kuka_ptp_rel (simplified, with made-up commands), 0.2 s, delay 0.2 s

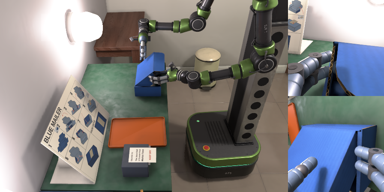R joints 11 13 78 84 -96 88, 558 -106 129, 9 69 -72, -4 -72 -70, 55, tips 0 -36 146, 12 35 147, -12 35 146. L joints -8 -21 96 104 -37 -17, 520 109 126, 100 -5 -9, -5 -100 0, 0, tips 0 2 140, 12 -12 149, -12 -13 144. Torso joints 651. Base. Camera 591 1269 953, -1 -77 -64, -100 6 -5

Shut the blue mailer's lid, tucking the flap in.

R: PTP_REL {A1 -0.09, A2 0.61, A3 -2.32, A4 -0.20, A5 -0.25, A6 -1.80}
R: GRIP(54.9)
L: PTP_REL {A1 0.06, A2 0.06, A3 -0.08, A4 -0.03, A5 -0.06, A6 0.04}
